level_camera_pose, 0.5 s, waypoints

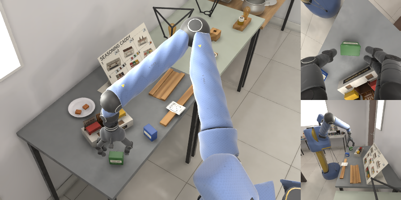R -160 1245 866, 1 100 0, -100 1 6, 82, tips 0 -53 177, 15 51 178, -15 51 178. Base. Camera 1333, 0 72 69, 100 0 0
R460811466501600500400501506082t500500500i500500500m500500500 B500500500

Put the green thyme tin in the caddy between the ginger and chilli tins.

R460817466500600500400500506076t500504500i500496500m500498500
